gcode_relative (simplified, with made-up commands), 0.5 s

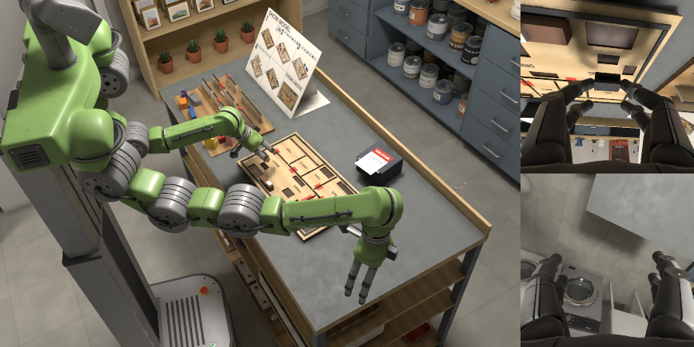R 623 -466 298, 0 0 -100, 76 64 0, 126, tips 18 -74 147, 18 74 147, -18 74 147, -18 -74 147. L 503 227 90, 47 19 -86, -40 92 -1, 34, tips 18 25 147, 18 -25 147, -18 -30 146, -18 30 146. Base. Camera 327 -1055 1353, 8 68 -73, 97 -21 -10

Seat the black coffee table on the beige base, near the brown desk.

T2 G91 G1 X16.8 Y2.5 Z0.1 A3.2 B-9.5 C-0.3 S18.9
